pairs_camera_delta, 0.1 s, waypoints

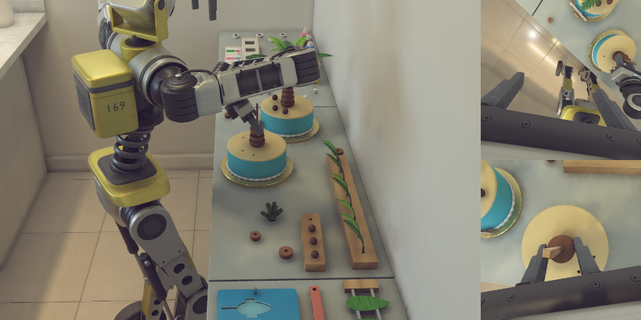R 48 -97 1741, 47 66 59, 31 50 -81, 40. L -111 -452 1765, 1 84 54, 48 47 -74, 110. Base. Camera 1001, -1 -84 -54

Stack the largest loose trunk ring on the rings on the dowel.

R: position x=+0 y=+6 z=+4 rotation rx=+0.1 ry=+0.0 rz=+0.0 grip=-1 | L: position x=+0 y=+0 z=+0 | base forward=+0 left=+0 turn_left=+0.0
